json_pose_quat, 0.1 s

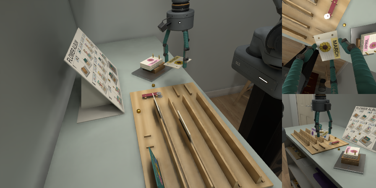R 355 -142 136, 0 1 -100, 92 -38 0, 87. Camera 606 514 461, -9 -81 -58, -98 17 -9
{"arm": {"position": [0.355, -0.142, 0.136], "rotation": [0.002, -0.832, -0.555, -0.001], "gripper": 0.087}}

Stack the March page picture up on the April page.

{"arm": {"position": [0.365, -0.163, 0.136], "rotation": [-0.001, -0.719, -0.695, 0.000], "gripper": 0.076}}
